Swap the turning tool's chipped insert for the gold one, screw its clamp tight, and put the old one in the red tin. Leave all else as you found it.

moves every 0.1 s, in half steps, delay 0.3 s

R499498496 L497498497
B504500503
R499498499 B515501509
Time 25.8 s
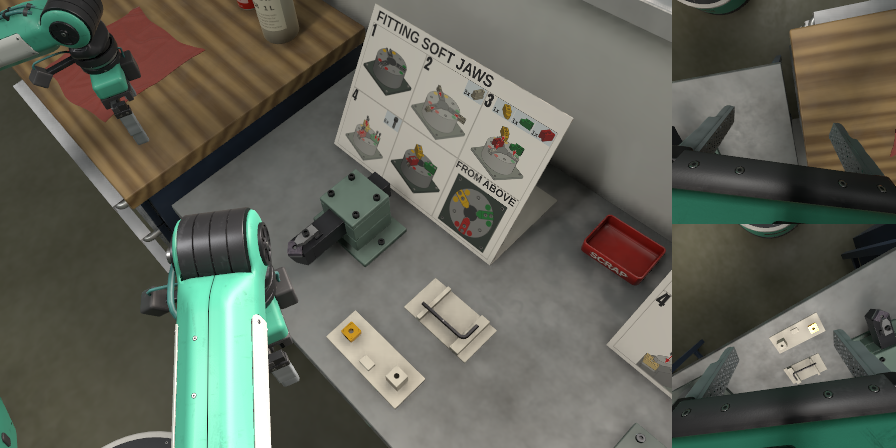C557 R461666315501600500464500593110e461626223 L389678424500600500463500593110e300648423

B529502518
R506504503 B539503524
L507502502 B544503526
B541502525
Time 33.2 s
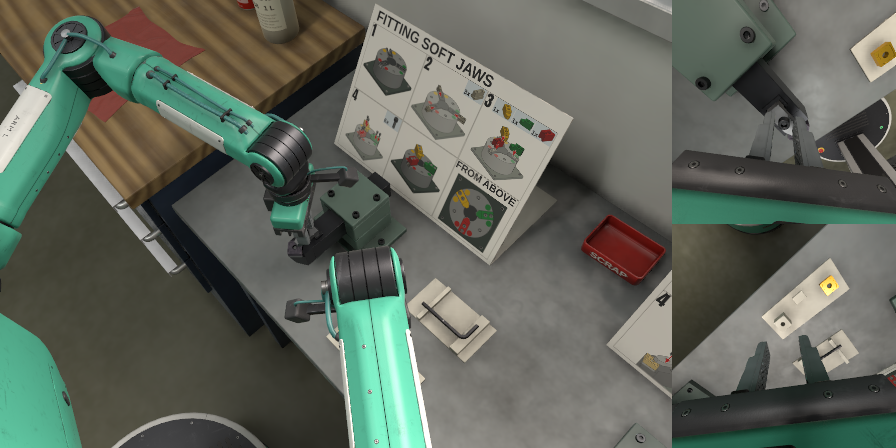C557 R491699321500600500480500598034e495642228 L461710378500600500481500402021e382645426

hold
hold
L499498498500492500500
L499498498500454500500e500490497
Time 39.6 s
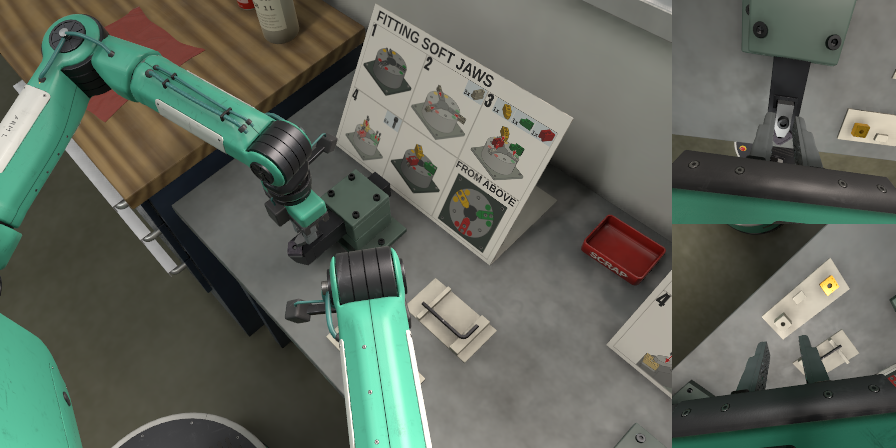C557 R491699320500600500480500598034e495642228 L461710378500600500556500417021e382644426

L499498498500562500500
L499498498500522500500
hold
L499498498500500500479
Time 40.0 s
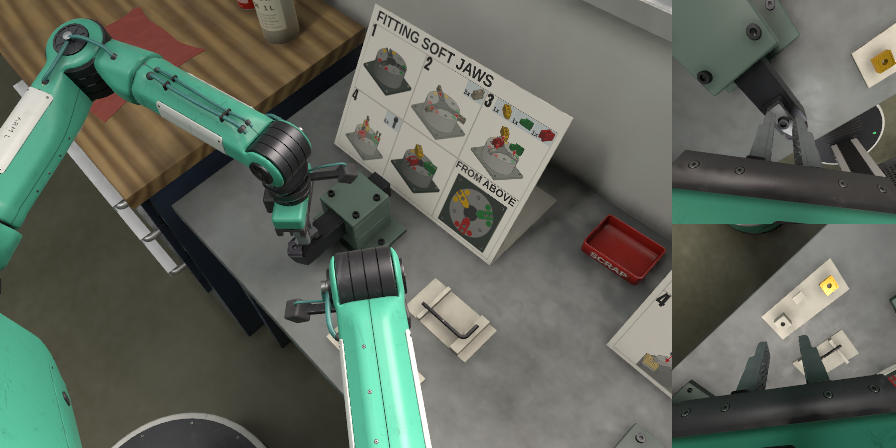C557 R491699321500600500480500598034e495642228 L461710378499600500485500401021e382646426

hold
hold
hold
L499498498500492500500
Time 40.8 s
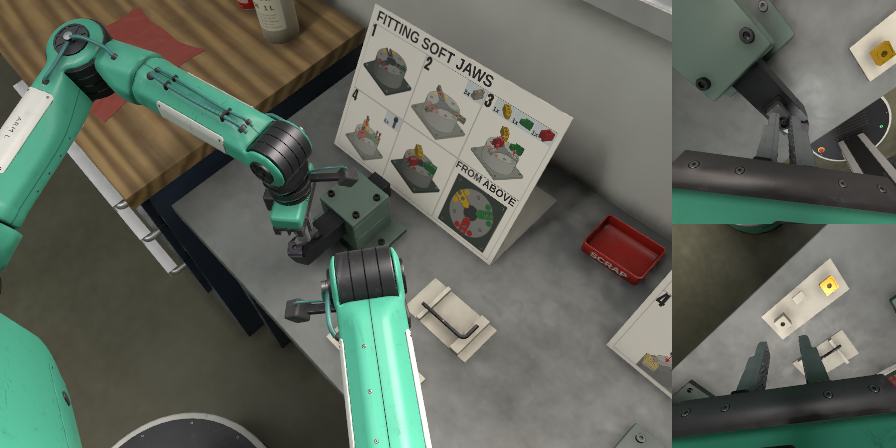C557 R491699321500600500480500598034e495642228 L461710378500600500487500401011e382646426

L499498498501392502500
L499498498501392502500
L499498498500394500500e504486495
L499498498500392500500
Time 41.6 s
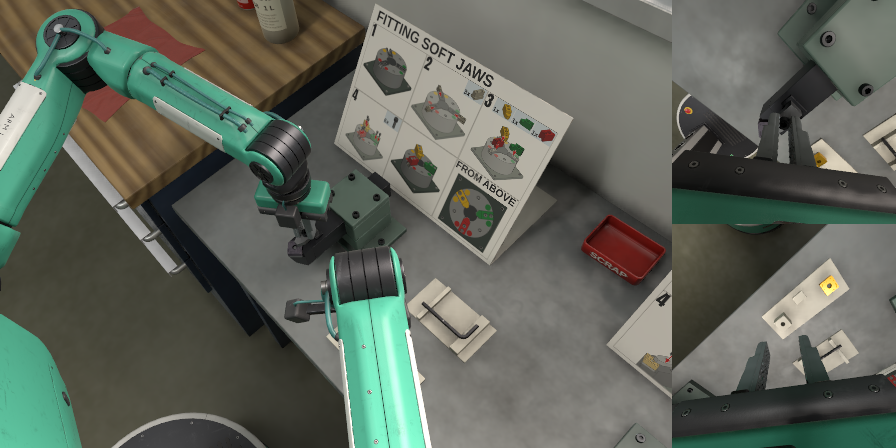C557 R491699320500600500480500598034e495642228 L461710378500600500599500488011e382641425

L499498498500394500500
L499498498500394500500e502482493
L499498498500392500500
L499498498501392502500
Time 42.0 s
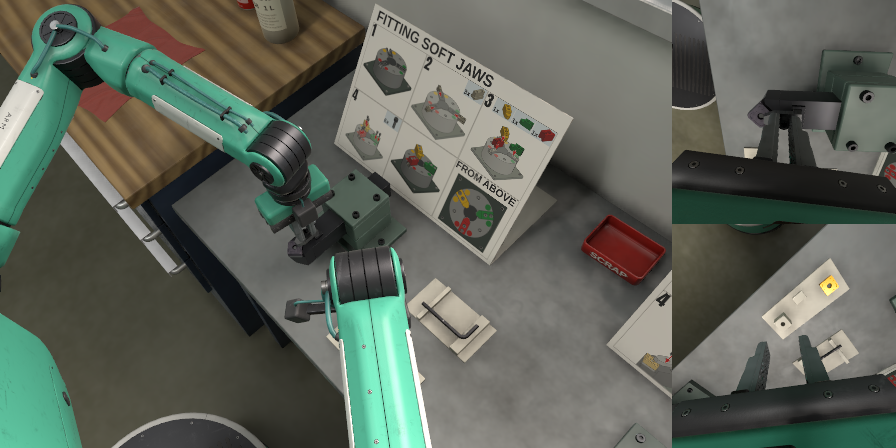C557 R491699321500600500480500598034e495642228 L461710378500600500577500563011e382638424

L499498498501392502500e504482492
L499498498500392500500
L499498498502392499500e504478489
L499498498501392502500
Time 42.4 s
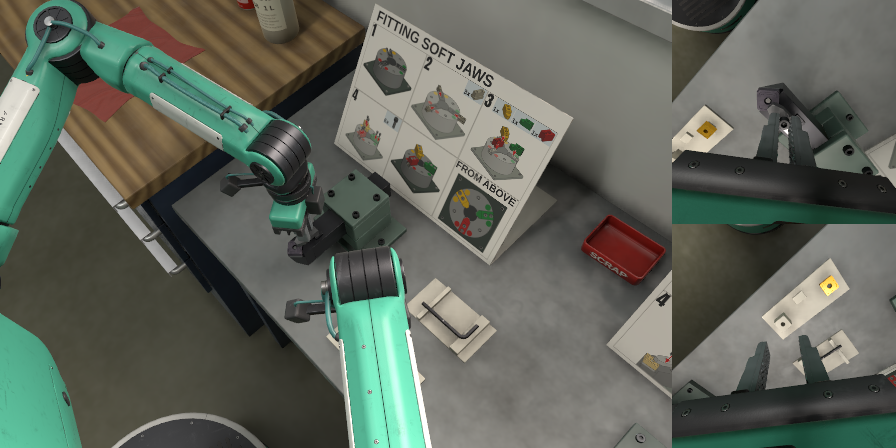C557 R491699321500600500480500598034e495642228 L461710378500600500508500600011e382635423

L499498498501392502500
L499498498500392500500e504480489
L499498498502394499500
L499498498502394499500e506478485
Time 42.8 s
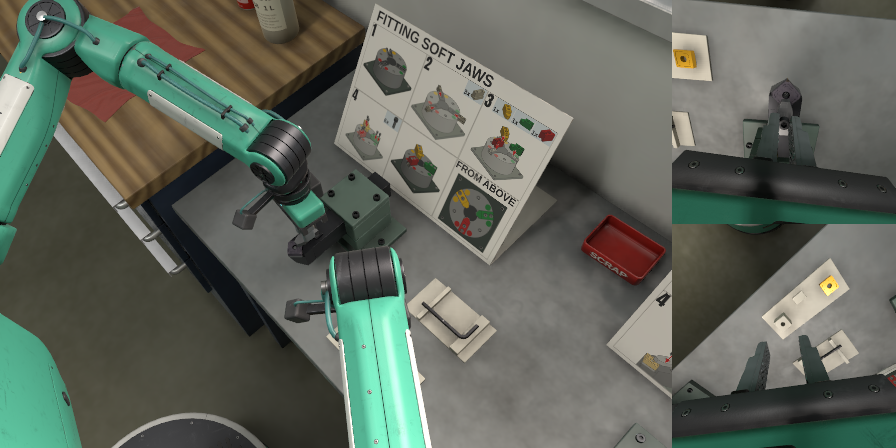C557 R491699321500600500480500598034e495642228 L461710378499600500433500574011e382630421

L499498498500392500500
L499498498500392500500e506476485
L499498498501392502500
L499498498501400502510
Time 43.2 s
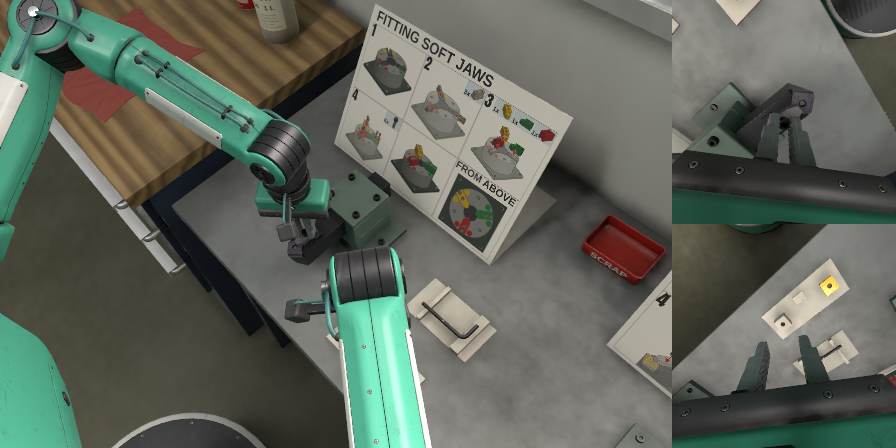C557 R491699321500600500480500598034e495642228 L461710378500600500401500514011e383625419

L499498498500438500500e505484486
L499498498500478500500
hold
hold
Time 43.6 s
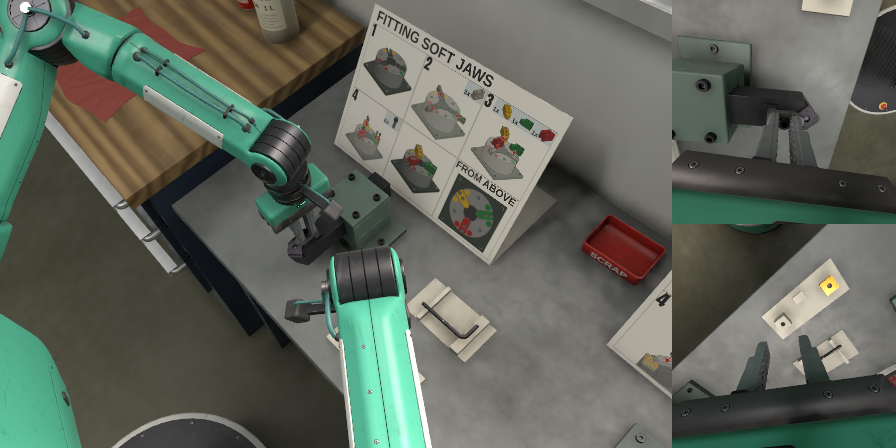C557 R491699321500600500480500598034e495642228 L461710378500600500424500435021e383620416

hold
L497498500502544499500
L497498500500590500500
L497498500499606498500e500532517
L499498498499606498500
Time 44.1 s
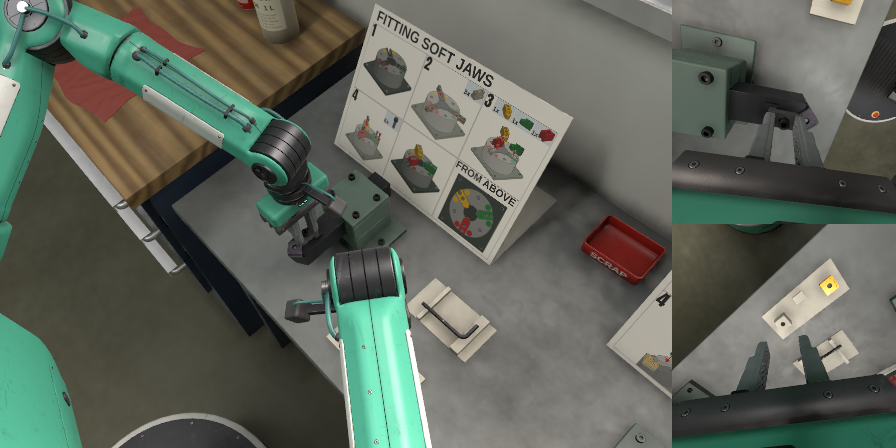C557 R491699321500600500480500598034e495642228 L461709378500600500427500432021e383618415

L499498498500608500500e504528512
L499500498500608500500
L499498498500608500500e503526510
L497498500500608500500
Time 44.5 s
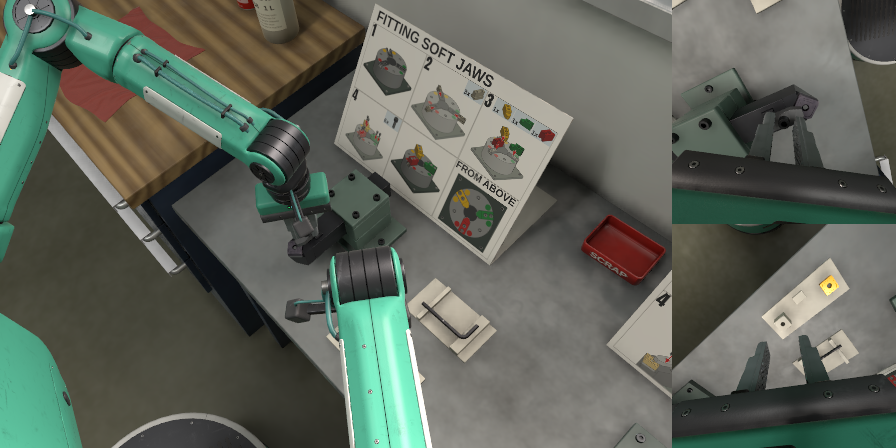C557 R491699321500600500480500598034e495642228 L461709378500600500400500498021e382624418

L499498498500606500500e503522508
L499500498500606500500
L499498498499608498500e505522506
L497498500500608500500
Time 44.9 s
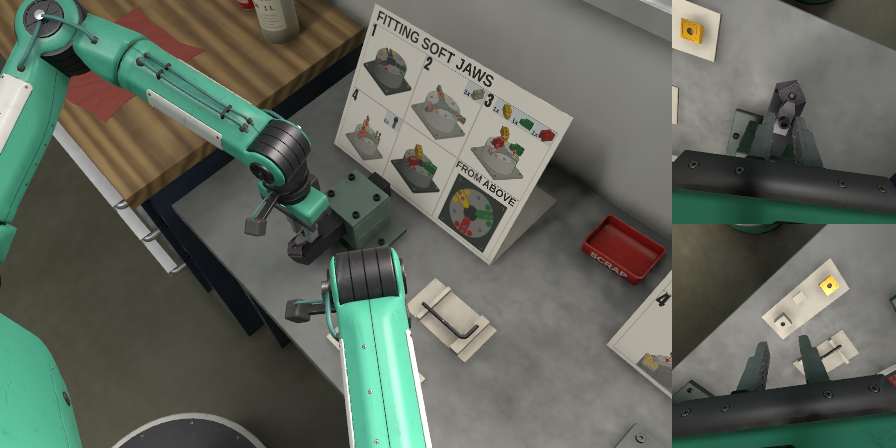C557 R491699321500600500480500598034e495642228 L461709378500600500429500571021e382629421

L499498498500608500500e504518505
L498500497500608500500
L499498498500608500500e504518505
L499498498500606500500
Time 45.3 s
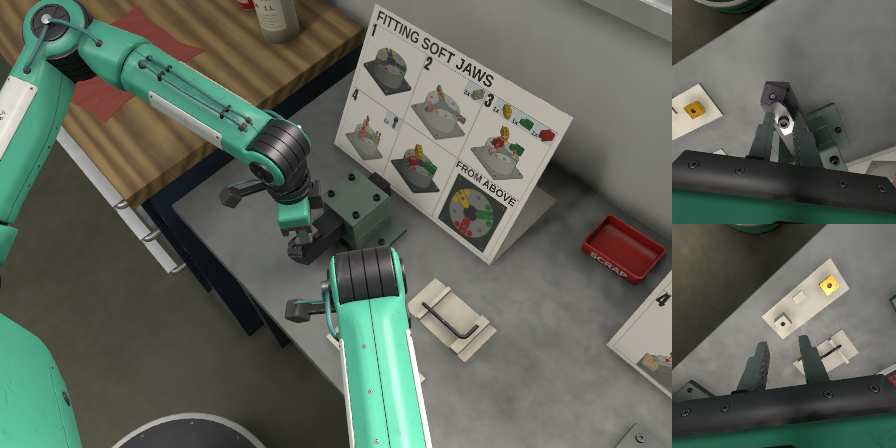C557 R491699321500600500480500598034e495642228 L461709378500600500492500600021e382634423

L499498498499606498500e501514504
L497500500499608498500
L499498498500608500500
L499498498500608500500e504514502
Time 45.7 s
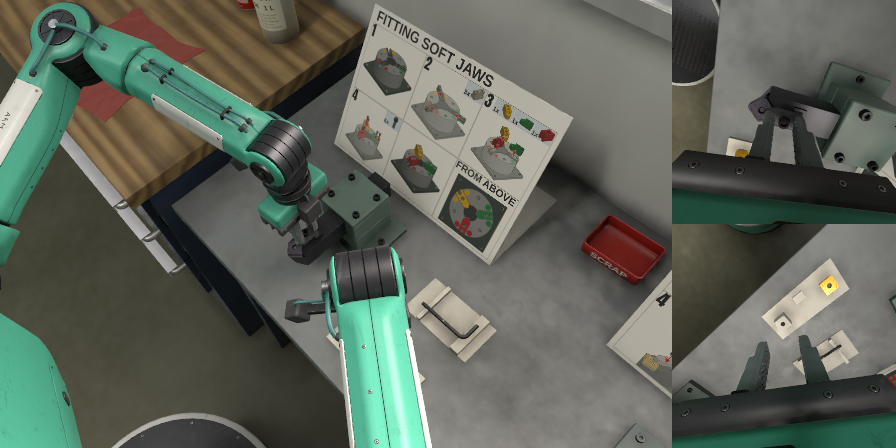C557 R491699321500600500480500598034e495642228 L461709378500600500574500568021e382637424

L499498498500608500500
L498498497500606500500
L499498498499606498500e504514502
L497498500499608498500
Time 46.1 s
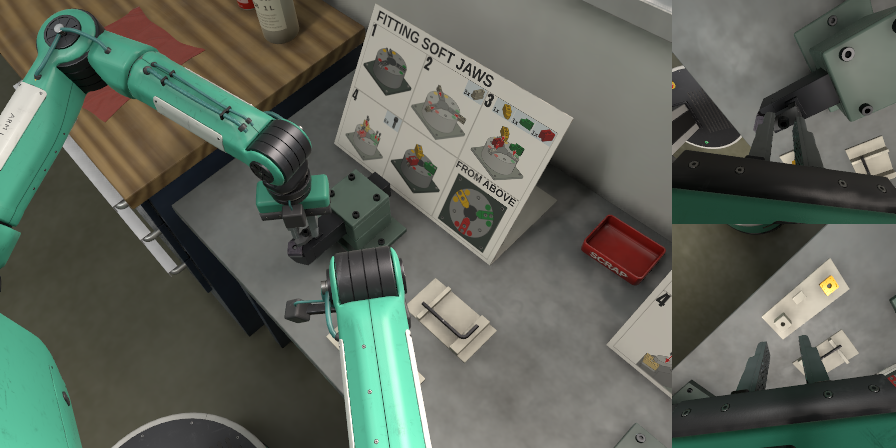C557 R491699321500600500480500598034e495642228 L461709378500600500600500504021e382641425

L499498498499608498500e501510502
L499500498500608500500
L499498498502608499500
L499498498499600498500e506514501
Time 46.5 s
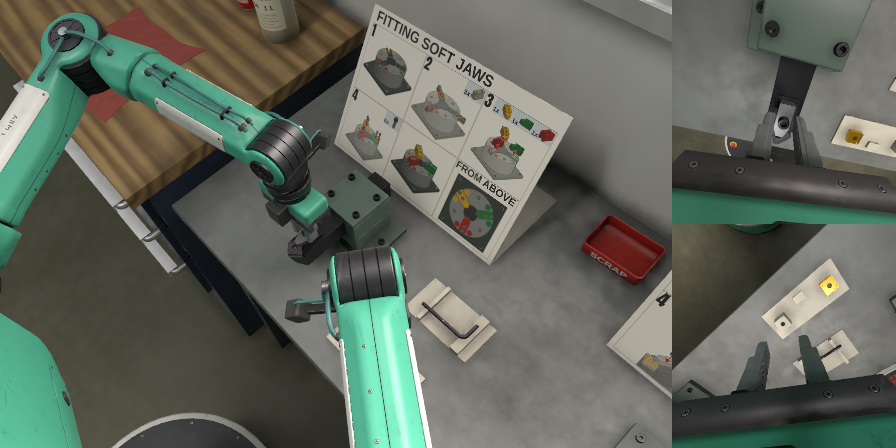C557 R491699321500600500480500598034e495642228 L461709378500600500564500424021e382644426

L497498500499562498500
L499498498500522500500
hold
L499498498500500500478
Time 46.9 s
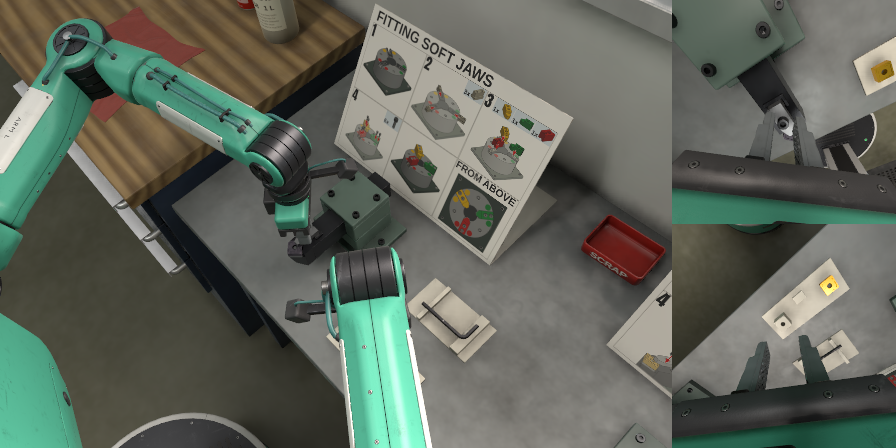C557 R491699320500600500480500598034e495642228 L461709378500600500500500400021e382646426

hold
hold
hold
L498498497500492500500
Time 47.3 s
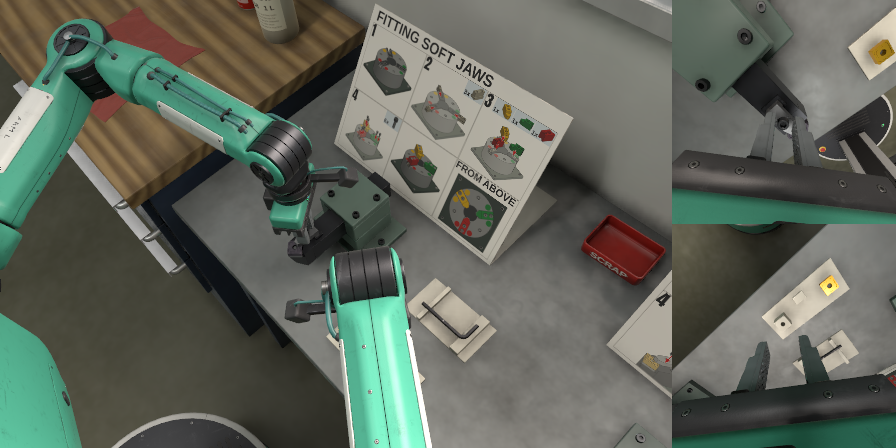C557 R491699321500600500480500598034e495642228 L461709378500600500481500402013e382646427

L498498497500454500500
L498498497500414500500e500488497
L498498497500396500500
L498498497501392502500
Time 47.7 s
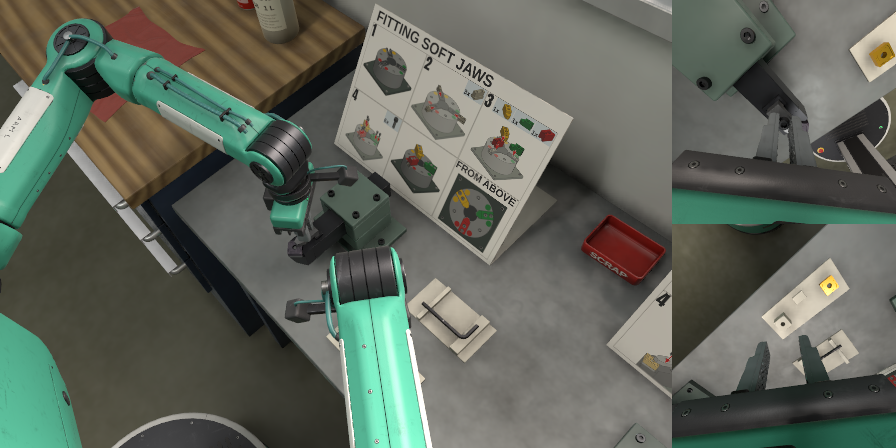C557 R491699321500600500480500598034e495642228 L461709378500600500483500401012e382646427

L498498497501392502500e508492494
L498498497501392502500
L498498497500392500500e504486495
L498498497500392500500
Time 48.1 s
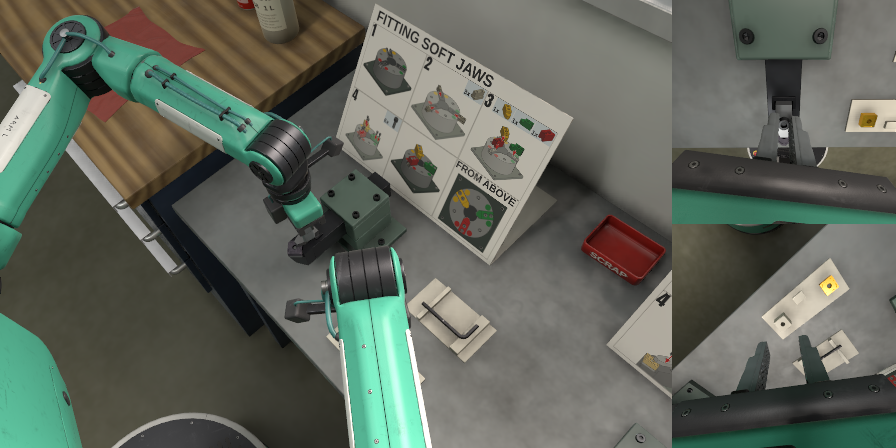C557 R491699321500600500480500598034e495642228 L461709378500600500560500420012e382644426

L498498497501392502500e505486494
L498498497501394502500
L498498497500394500500e505486494
L498498497500392500500
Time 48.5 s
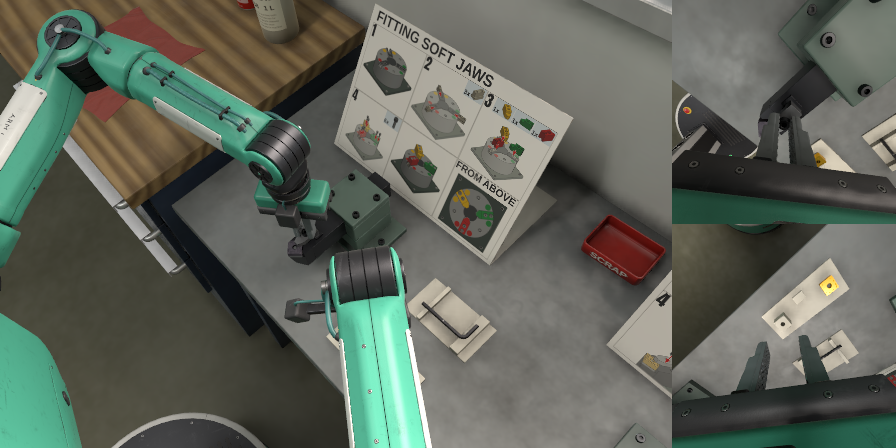C557 R491699321500600500480500598034e495642228 L461709378500600500599500489012e382641426

L499498498500392500500e507488492
L499498498498392501500
L499498498500392500500e506484491
L499498498501392502500
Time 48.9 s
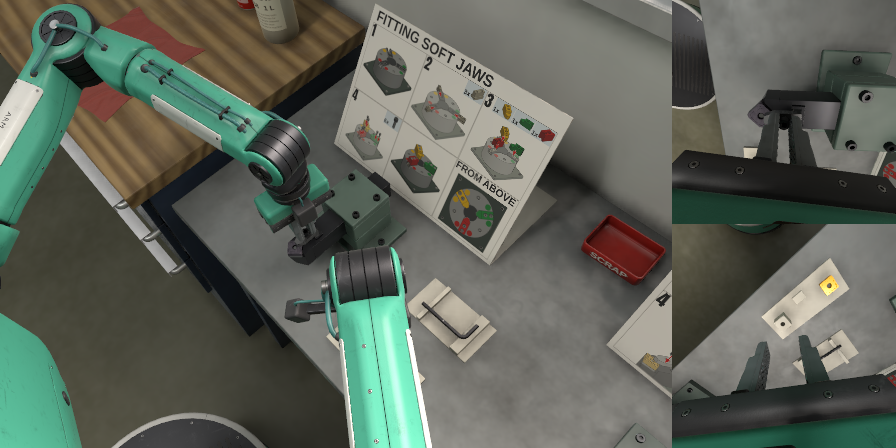C557 R491699321500600500480500598034e495642228 L461709378500600500583500555012e382638425

L499498498501392502500e506482491
L499498498500392500500
L499498498500392500500e504482492
L499498498500394500500
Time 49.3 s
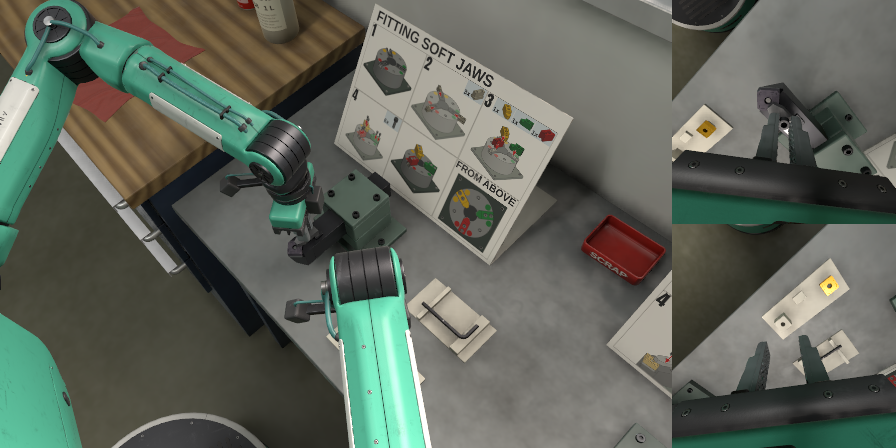C557 R491699320500600500480500598034e495642228 L461709378500600500507500600012e382634423

L499498498500394500500e504480489
L499498498500392500500
L499498498501392502500
L499498498501392502500e508480487
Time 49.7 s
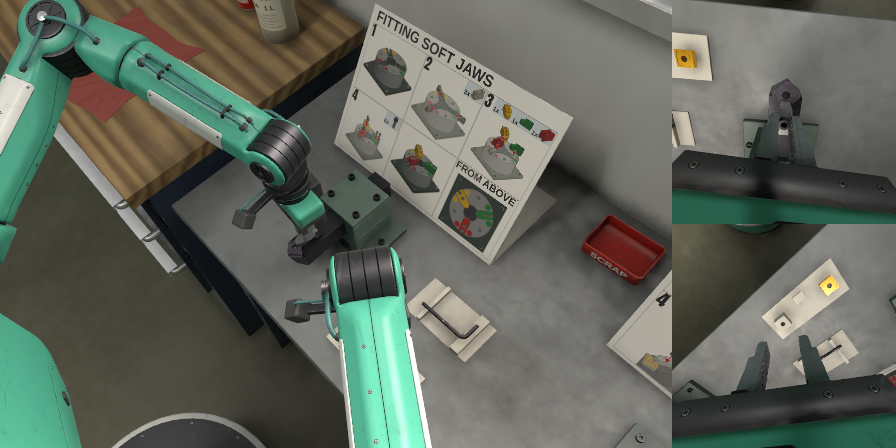C557 R491699321500600500480500598034e495642228 L461709378500600500433500574012e382630422

L499498498503392500500
L499498498503392500500e507474482
L499498498500392500500
L499498498500400500510e507474482
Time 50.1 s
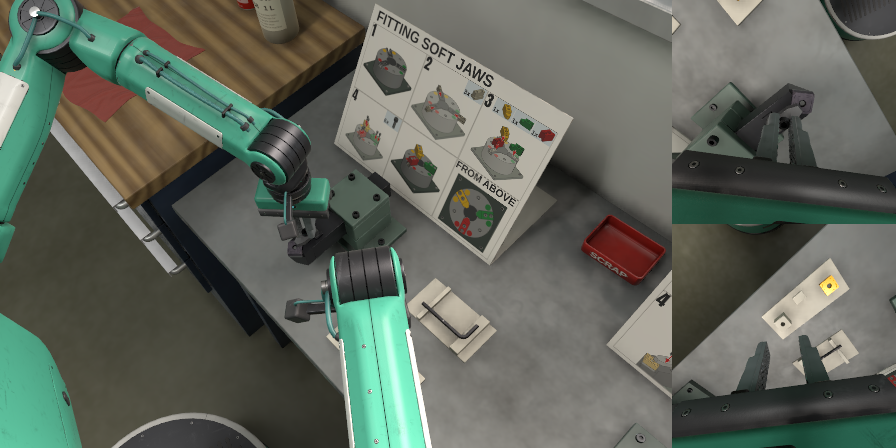C557 R491699321500600500480500598034e495642228 L461709378500600500400500503012e382626419

L497498500500438500509
L497498500500478500500
hold
hold
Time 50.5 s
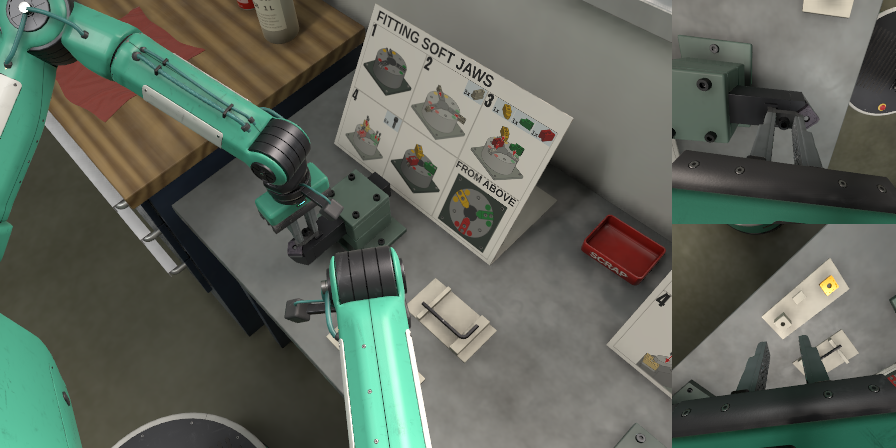C557 R491699321500600500480500598034e495642228 L461709378500600500421500439020e383620416

hold
L499498498502546499500
L499498498502590499500
L499498498500606500500e504530515
L499498498500606500500
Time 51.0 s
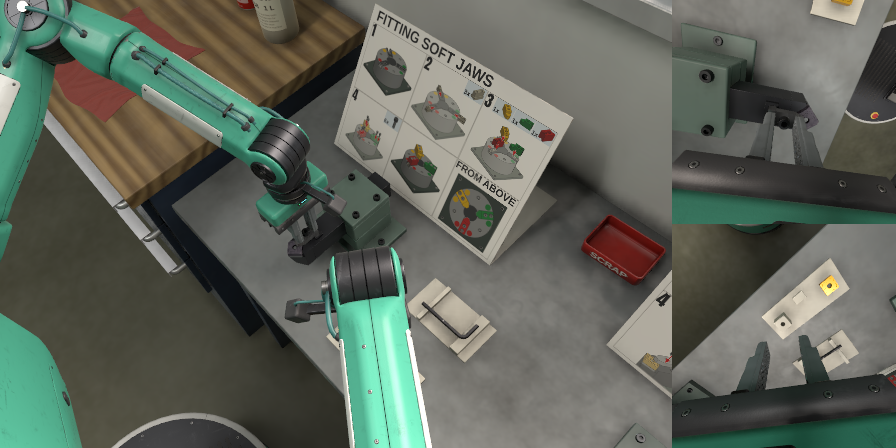C557 R491699321500600500480500598034e495642228 L461709378500600499427500431021e383619415

L499498498500608500500e503526510
L497500500500608500500
L499498498500608500500e503526510
L499498498498608501500
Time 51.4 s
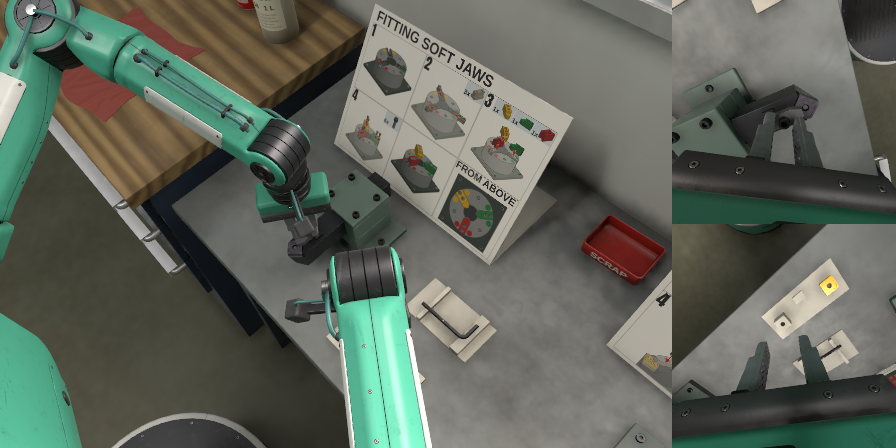C557 R491699321500600500480500598034e495642228 L461709378500600500400500497021e383624419

L499498498500608500500e503522508
L499500498499608498500
L498498497499608498500e502518506
L497498500500606500500
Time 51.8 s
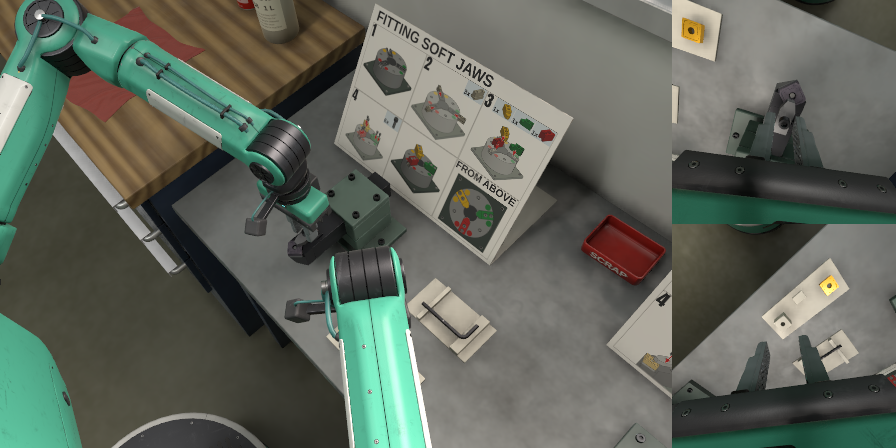C557 R491699321500600500480500598034e495642228 L461709378500600500429500570021e382630421

L499498498500608500500
L499500498500608500500e505518504
L499498498500608500500
L499498498500608500500
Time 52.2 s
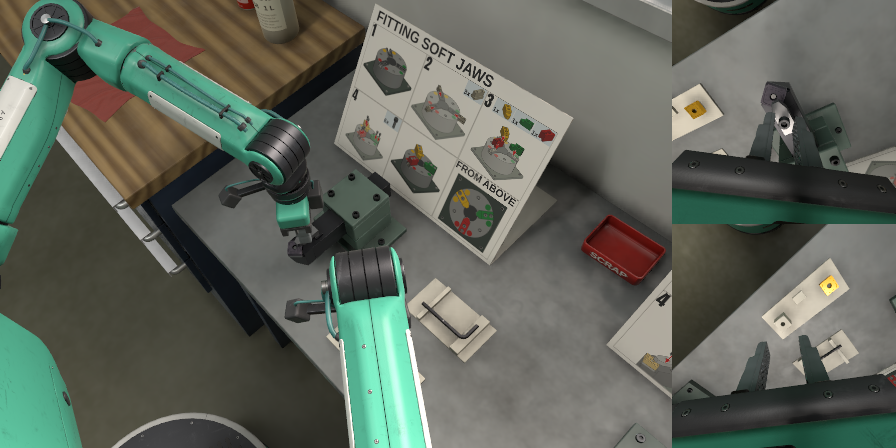C557 R491699321500600500480500598034e495642228 L461709378500600500492500600021e382634423

L497500500500608500500e504518505
L499498498499606498500
L499498498499606498500e502514503
L499498498500608500500
